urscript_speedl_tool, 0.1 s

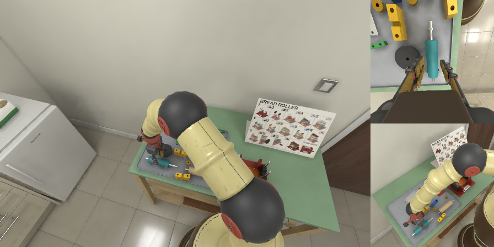R -153 900 449, 0 100 0, -28 0 -96, 47. Base. Camera 974, 0 79 62, 100 0 0

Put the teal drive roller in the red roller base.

speedl(in_tool([0.000, 0.000, 0.060, 0.00, 0.00, 0.00]), a=5)
rq_move(165)
set_base([0.000, 0.000, 0.00])
